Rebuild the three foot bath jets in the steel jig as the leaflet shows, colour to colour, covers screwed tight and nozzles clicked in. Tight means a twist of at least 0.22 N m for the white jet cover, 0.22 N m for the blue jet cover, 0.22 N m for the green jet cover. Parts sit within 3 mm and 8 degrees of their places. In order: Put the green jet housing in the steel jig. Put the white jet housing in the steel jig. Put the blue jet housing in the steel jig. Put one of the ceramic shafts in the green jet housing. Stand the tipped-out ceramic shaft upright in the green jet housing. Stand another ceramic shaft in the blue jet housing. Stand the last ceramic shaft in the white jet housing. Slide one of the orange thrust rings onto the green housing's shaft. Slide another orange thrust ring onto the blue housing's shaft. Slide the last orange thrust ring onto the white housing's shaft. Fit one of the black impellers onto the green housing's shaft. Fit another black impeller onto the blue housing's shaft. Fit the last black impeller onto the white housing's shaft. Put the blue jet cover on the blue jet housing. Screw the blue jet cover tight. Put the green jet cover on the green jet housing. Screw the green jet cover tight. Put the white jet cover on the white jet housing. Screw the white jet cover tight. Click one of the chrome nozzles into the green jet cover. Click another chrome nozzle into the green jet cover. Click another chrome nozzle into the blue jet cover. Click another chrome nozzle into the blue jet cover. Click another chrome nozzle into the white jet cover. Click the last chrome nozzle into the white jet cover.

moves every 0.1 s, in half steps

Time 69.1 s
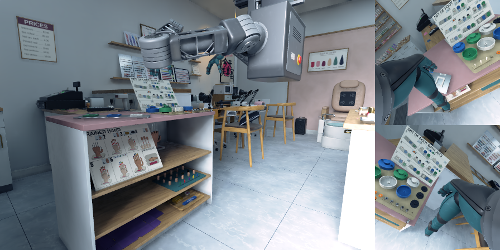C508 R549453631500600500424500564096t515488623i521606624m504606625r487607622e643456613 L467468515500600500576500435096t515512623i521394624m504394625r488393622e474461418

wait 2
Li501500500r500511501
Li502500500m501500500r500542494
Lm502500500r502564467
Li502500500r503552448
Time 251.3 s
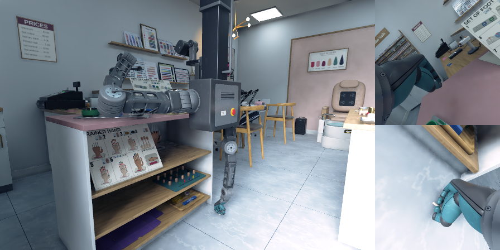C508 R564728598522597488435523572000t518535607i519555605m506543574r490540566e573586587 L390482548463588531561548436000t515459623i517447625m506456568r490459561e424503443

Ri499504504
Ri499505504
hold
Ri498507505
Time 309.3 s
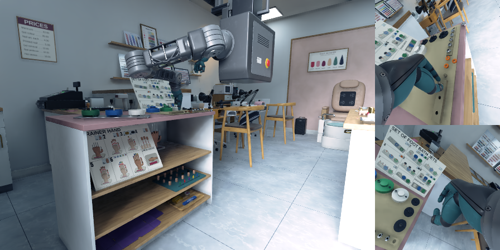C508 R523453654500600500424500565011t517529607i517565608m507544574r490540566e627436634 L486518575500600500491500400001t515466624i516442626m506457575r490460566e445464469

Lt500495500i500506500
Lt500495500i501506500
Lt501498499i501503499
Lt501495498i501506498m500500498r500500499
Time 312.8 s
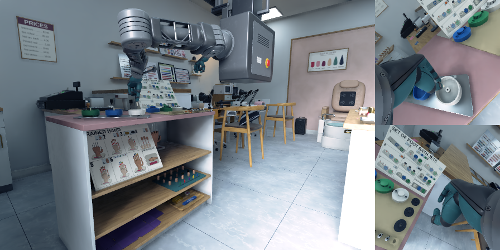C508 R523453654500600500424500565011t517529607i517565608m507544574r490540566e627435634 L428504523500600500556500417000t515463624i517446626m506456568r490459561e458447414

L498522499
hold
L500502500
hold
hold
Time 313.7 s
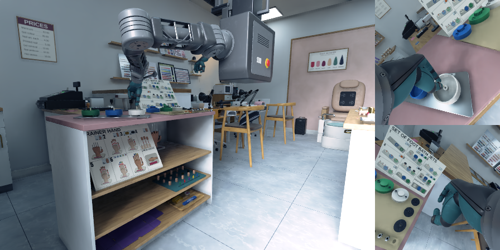C508 R523453654500600500424500565011t517529607i517565608m507544574r490540566e627435634 L428509523498600504557504418000t515463624i517446626m506456568r490459561e459447413

L503514497
L499508502
hold
L500500500
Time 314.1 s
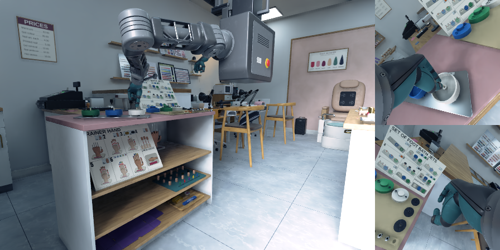C508 R523453654500600500424500565011t517529607i517565608m507544574r490540566e627435634 L429510523498600504557505418000t515463624i517446626m506456568r490459561e459447413

hold
hold
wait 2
L500502500
hold
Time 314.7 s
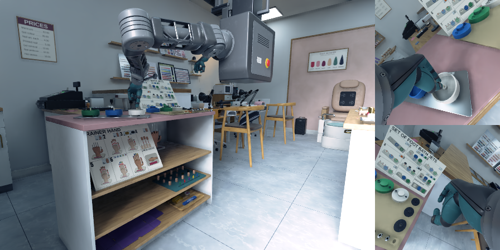C508 R523453654500600500424500565011t517529607i517565608m507544574r490540566e627435634 L429511523498600504557505418000t515463624i517446626m506456568r490459561e459447413

L499504502
L498504501
L498504499
L498504499
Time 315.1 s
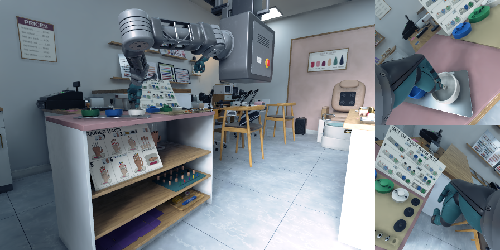C508 R523453654500600500424500565011t517529607i517565608m507544574r490540566e627435634 L428511523498600504557505418000t515463624i517446626m506456568r490459561e459448413

L498506499
L500506500
L500506500
L500508500
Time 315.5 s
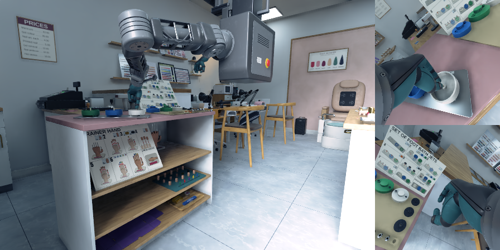C508 R523453654500600500424500565011t517529607i517565608m507544574r490540566e627435634 L428512523498600504557505418000t515463624i517446626m506456568r490459561e459448413

L500508500
L500506500
L500504500
hold
hold
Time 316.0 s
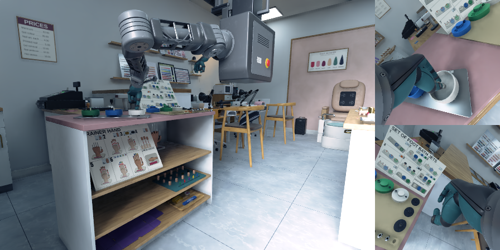C508 R523453654500600500424500565011t517529607i517565608m507544574r490540566e627435634 L428514523498600504557504418000t515463624i517446626m506456568r490459561e459448413

Lt500497499i500503499m500500499
Lt501500500i500501500m500500499
Lt500502500i500498500m500500501
Lt500504500i500496500m500500501
Lt500511500i499488499m500500502r500500501
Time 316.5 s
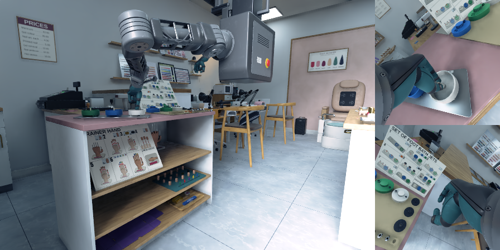C508 R523453654500600500424500565011t517529607i517565608m507544574r490540566e627435634 L428514523498600504557504418000t515466624i517446626m506456569r490459561e459448413

Lt500512499i498484498m500500503r500501503
Lt500507500i498487498m500500504r500501504
Lt500501500i499495499m500500502r500501504
Lt500497500m500500502
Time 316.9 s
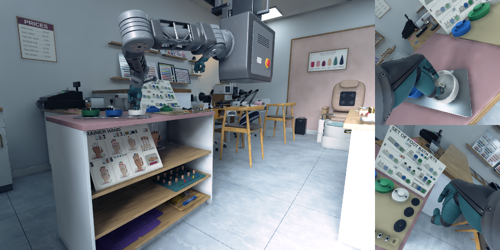C508 R523453654500600500424500565011t517529607i517565608m507544574r490540566e627435634 L428514523498600504557504418015t515474624i515432625m506457572r490460565e459448413

Li500502500m500500502
L500492500
L500480500
L500468500
L500460500
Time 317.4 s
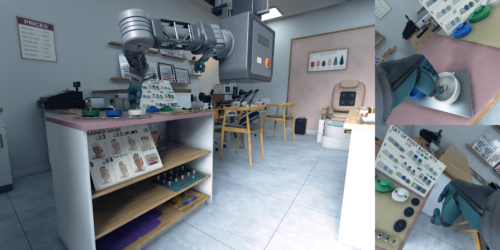C508 R523453654500600500424500565011t517529607i517565608m507544574r490540566e627435634 L428510523498600504557505418013t515473624i515433625m507457574r490460566e459447413

L500460500
L500466500
L502478501
hold
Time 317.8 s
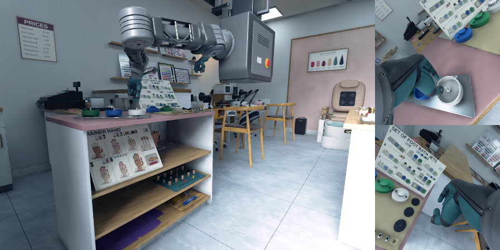C508 R523453654500600500424500565011t517529607i517565608m507544574r490540566e627435634 L428503523498600504557505418013t515473624i515433625m507457574r490460566e460446412

L500498500
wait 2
Lt500501501i500499501
Lt500509502i499489502
Lt500523502i500478502
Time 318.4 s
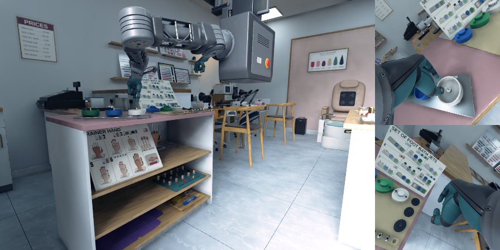C508 R523453654500600500424500565011t517529607i517565608m507544574r490540566e627435634 L428503523498600504557504418021t515477625i515427627m507457574r490460566e460446412

Lt500531500i500468499
Lt500530497i501475497
Lt500520496i500483496
Li500493498
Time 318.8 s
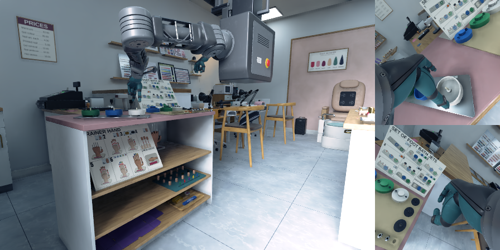C508 R523453654500600500424500565011t517529607i517565608m507544574r490540566e627435634 L428503523498600504557504418067t515510623i515399625m506457574r490460566e460446412

hold
hold
L510502509t500485501i500511501
L521502519t500482499i500511502
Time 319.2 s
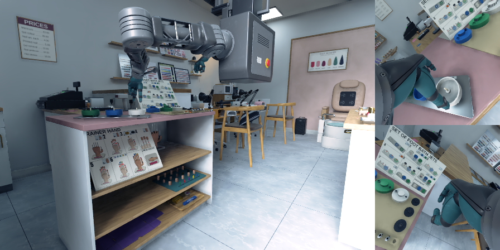C508 R523453654500600500424500565011t517529607i517565608m507544574r490540566e627435634 L430503524498600504557504418061t515505624i515401625m506457574r490460566e459446412

L533504531500502500500t500484497i500514500
L542506542t500488490i500512491
L555508552t501489484i500512487e472514544
L565510561500502500500t501490487i501511484e467514553
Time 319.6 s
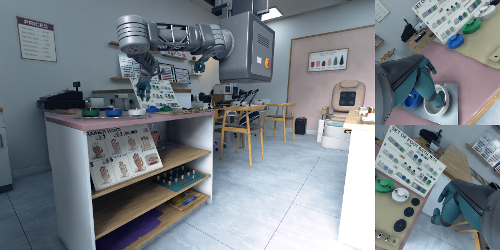C508 R523453654500600500424500565011t517529607i517565608m507544574r490540566e627435634 L440504534498600504556504417034t516486612i515418615m506457574r490460566e455449419

L572510568498504499500t501488492i501510490
L575512571t501490497i502510495
L578512574499502498500t500497499i499499501
L578510574499504498500t500497499i500500499m500500498r500499498
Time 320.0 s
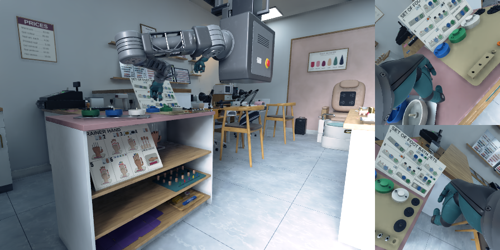C508 R523453654500600500424500565011t517529607i517565608m507544574r490540566e627436634 L457507549499600502554502416021t517477606i516426609m506457574r490460566e447455436

L577510571t500501500i501504499m499500500r500500501
L577510571498504499500t500499500m500500501r500500501e486524602
L577512571498504499500t500501500i500501500m500500501e494524605
L576512573500504500500t500497499i500501499m500500499r500500499e501520607
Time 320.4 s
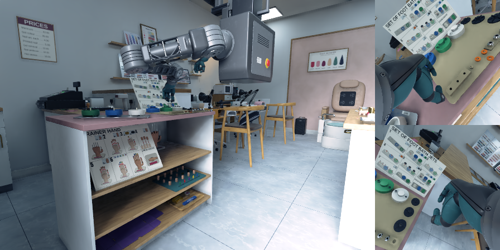C508 R523453654500600500424500565011t517529607i517565608m507544574r490540566e627436634 L471509563499600501552501414019t516477606i517430607m506457574r490460566e444461458

L577514571t501498500i500501500m500499500r500499500
L573514568498502499500t500499500i500503500m500500499r500500499
L569516563498502499500i500503500m500500497r500500497
L560520556500502500500t500499500i500501500m500501500r500501500
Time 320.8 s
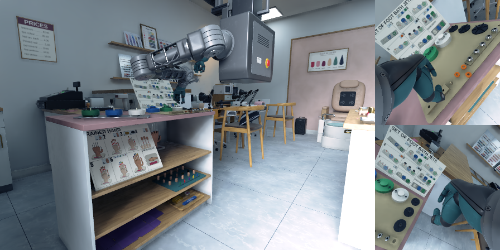C508 R523453654500600500424500565011t517529607i517565608m507544574r490540566e627436634 L489512579500600500550500413016t517475606i517432607m506456572r490460564e448466480

L549526544500502500500t500500501i500499500m500500502r500500501
L540528535t501500500e520514546
L527532523t500501500e514510529
L514532515
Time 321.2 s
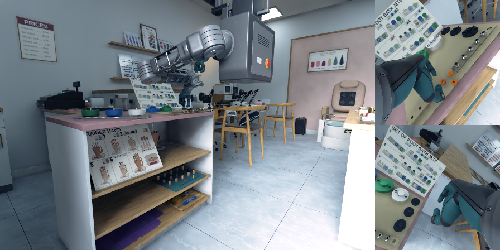C508 R523453654500600500424500565011t517529607i517565608m507544574r490540566e627436634 L496519586499600500549500413017t517475606i517431607m506456575r490460566e453469491

L505528506
L502518501
L501510498
hold
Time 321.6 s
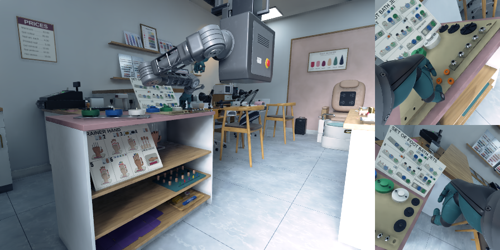C508 R523453654500600500424500565011t517529607i517565608m507544574r490540566e627436634 L497523586500600500549500413017t517475606i517431607m506456575r490460566e454472492

hold
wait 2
L496504505
L493510508
L496514507
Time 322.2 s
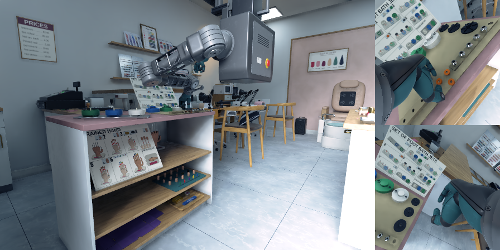C508 R523453654500600500424500565011t517529607i517565608m507544574r490540566e627436634 L496524587500600500549500413017t517475606i517431607m506456575r490460566e454472492

L499512504
L499508502
hold
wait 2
Lt501495500i501505500
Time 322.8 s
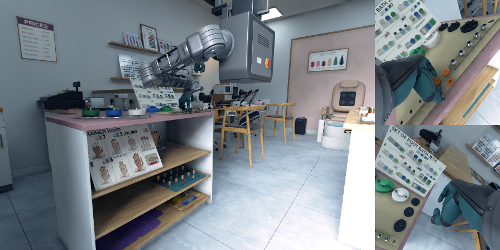C508 R523453654500600500424500565011t517529607i517565608m507544574r490540566e627436634 L496525588499600500549500413017t517475606i517431607m506456575r490460566e454473492

hold
hold
Lt500498500i500505500
Lt500499500
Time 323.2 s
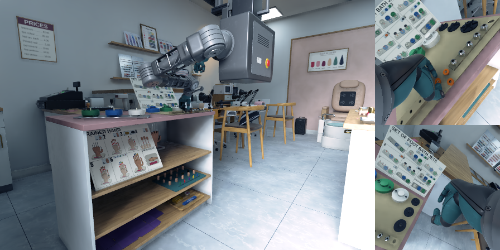C508 R523453654500600500424500565011t517529607i517565608m507544574r490540566e627436634 L496525588500600500549500413009t518471606i518436607m506456575r490460566e454473492

Lt499503500i500505500
Li500505500
Li501505500
Li501505500
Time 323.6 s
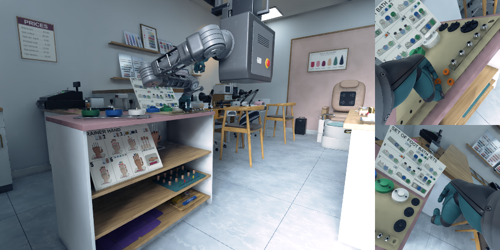C508 R523453654500600500424500565011t517529607i517565608m507544574r490540566e627436634 L496525588500600500549500413009t517473606i518442608m506456575r490460566e454473492

Lt500499500i500501500
Lt500497499i500502498m500500498r500500499
Lt500496499i500502498m500500497r500500497
Lt501496499i501504498m500500497
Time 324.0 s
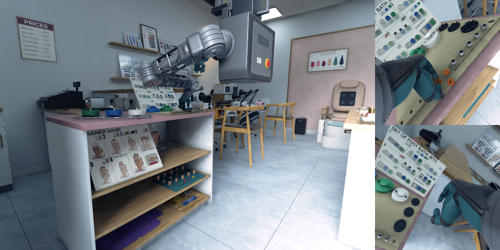C508 R523453654500600500424500565011t517529607i517565608m507544574r490540566e627436634 L496525588499600500549500413007t517471606i518443608m506456574r490460565e454473492

Lt501497499m500500497r500500497
Lm500500497r500500497
Lm500500497
Lm500500497r500500497
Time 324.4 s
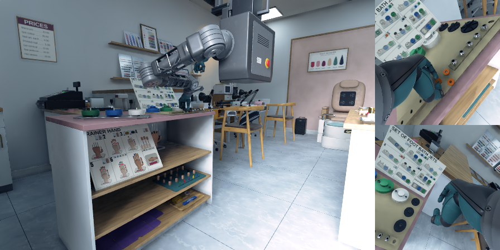C508 R523453654500600500424500565011t517529607i517565608m507544574r490540566e627436634 L496525588500600500549500413005t518470606i519442608m506456569r490460561e454473492

Lm500500497
hold
Lm500500497r500499498
hold
L502494499
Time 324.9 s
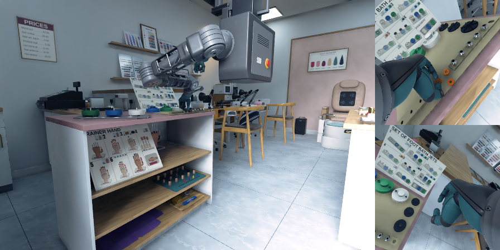C508 R523453654500600500424500565011t517529607i517565608m507544574r490540566e627436634 L496525588500600500549500413005t518469606i519442608m506456565r490459558e454473492

L502482499
L493466496
L478456489
L458454479
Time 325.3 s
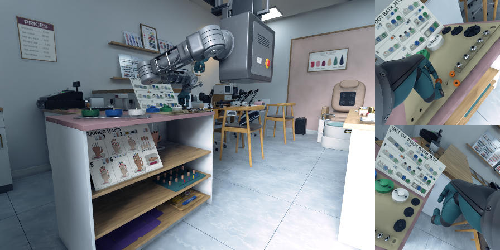C508 R523453654500600500424500565011t517529607i517565608m507544574r490540566e627436634 L493517586499600500549501413005t518469606i519442608m506456565r490459557e453470490

L435462466500498500500e471470445
L417472456500496500500e469470428
L408480451498494499500e472472419
L407486449498494499500
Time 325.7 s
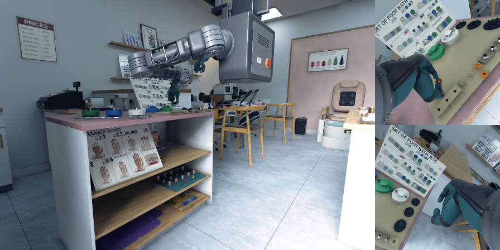C508 R523453654500600500424500565011t517529607i517565608m507544574r490540566e627436634 L475512576500600500552500415005t518469606i519442608m506456565r490459557e446464476

L404488450500496500500
L405490448500496500500
L405490448500494500500
L405492448500492500500e499476429
